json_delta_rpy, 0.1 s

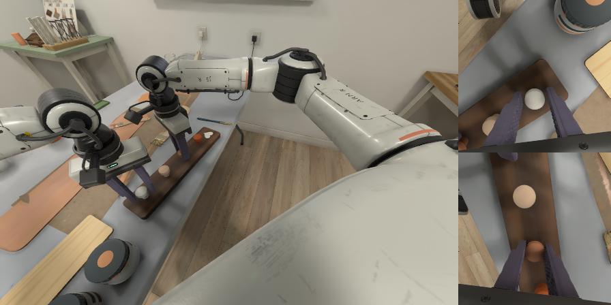R 519 -81 44, 0 0 -100, 98 20 0, 30. L 435 67 44, 0 0 -100, -5 100 0, 42. Base. Camera 137 -40 439, 57 -34 -75, -51 -86 0

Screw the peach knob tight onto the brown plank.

{"right": {"rotation": {"roll": 0.0, "pitch": 0.0, "yaw": -12.4}, "grip": 0.00}, "left": {"rotation": {"roll": 0.1, "pitch": 0.1, "yaw": 12.2}}}
